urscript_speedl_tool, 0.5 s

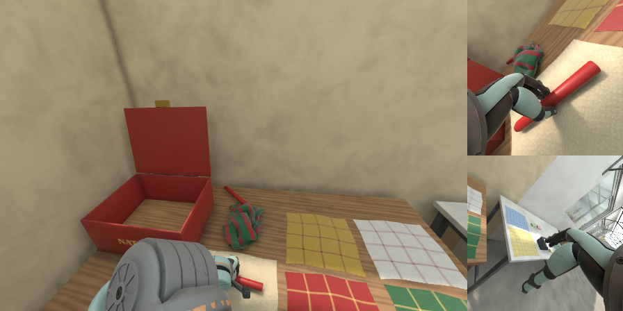R 578 349 -114, 25 96 16, 80 -30 52, 81, tips 13 -10 103, 18 89 104, 3 90 105. L -44 643 368, 0 100 0, -22 0 -98, 15, tips 12 -24 104, 21 -50 105, 4 -53 105. Base. Head 69 26. Camera 1456, -3 46 89, 100 7 0

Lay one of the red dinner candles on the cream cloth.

speedl(in_tool([0.000, 0.000, 0.000, 0.00, 0.00, 0.00]), a=5) # right
rq_move(0) # right
set_thumb([0.000, 0.000, 0.000]) # right
set_index([0.000, 0.000, 0.000]) # right
set_middle([0.000, 0.000, 0.000]) # right
speedl(in_tool([0.001, 0.000, 0.001, 0.00, 0.00, 0.00]), a=5) # left
rq_move(183) # left
set_thumb([-0.006, 0.037, 0.009]) # left
set_index([0.004, -0.028, 0.007]) # left
set_middle([0.000, -0.017, 0.003]) # left
set_base([0.000, 0.000, 0.000])
set_head([0.00, 0.00])
